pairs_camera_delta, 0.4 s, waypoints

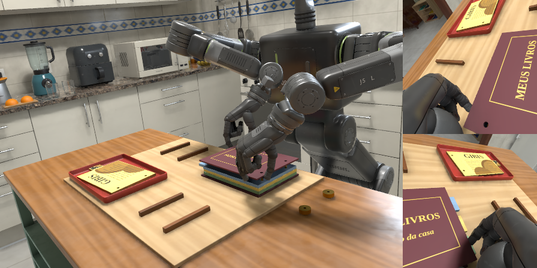R 112 32 1025, 7 100 4, -99 7 12, 21, tips 14 22 125, 14 72 126, 6 44 68, -10 41 61, -21 40 55. L 125 94 806, 11 90 41, 99 -7 -12, 21, tips 13 -21 124, 14 -70 126, 6 -43 69, -10 -41 61, -21 -40 55. Base. Camera 395, -12 -95 -29

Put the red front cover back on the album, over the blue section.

R: position x=+0 y=+6 z=+1 rotation rx=-0.2 ry=+0.0 rz=+0.1 grip=-15 thumb thumb_x=+3 thumb_y=+5 thumb_z=-1 index index_x=+1 index_y=-7 index_z=-1 middle middle_x=+0 middle_y=+0 middle_z=+0 ring ring_x=+0 ring_y=+0 ring_z=+0 little little_x=+1 little_y=+0 little_z=+0 | L: position x=+1 y=+7 z=+5 rotation rx=+0.2 ry=+0.1 rz=-0.1 grip=-15 thumb thumb_x=+3 thumb_y=-6 thumb_z=-1 index index_x=+1 index_y=+5 index_z=-1 middle middle_x=+0 middle_y=+0 middle_z=+0 ring ring_x=+0 ring_y=+0 ring_z=+0 little little_x=+0 little_y=+0 little_z=+1 | base forward=+0 left=+0 turn_left=+0.0
